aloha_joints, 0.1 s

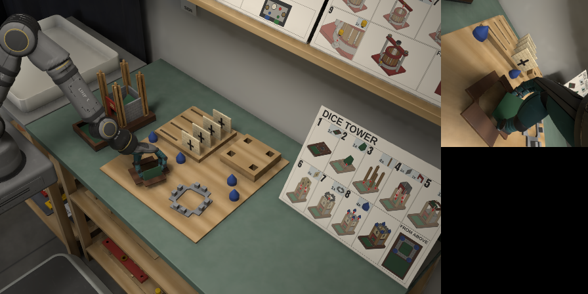R joints 12 30 -28 129 -38 -21 20, 394 -252 44, -6 -23 -97, 97 -26 1, 51, tips 13 6 105, 19 69 105, 5 69 105. Torso joints 579. Base. Camera -201 -1159 1119, 51 53 -68, 71 -70 0
[0.206, 0.526, -0.485, 2.248, -0.669, -0.362, 0.351, 0.63, 0.013, 0.006, 0.105, 0.019, 0.069, 0.105, 0.005, 0.069, 0.105, 0.579, 0.000, 0.000, 0.000]

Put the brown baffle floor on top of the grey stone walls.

[-0.004, 0.377, -0.585, 2.234, -0.505, -0.101, 0.364, 0.44, 0.013, 0.026, 0.103, 0.019, 0.060, 0.104, 0.005, 0.058, 0.103, 0.579, 0.000, 0.000, 0.000]
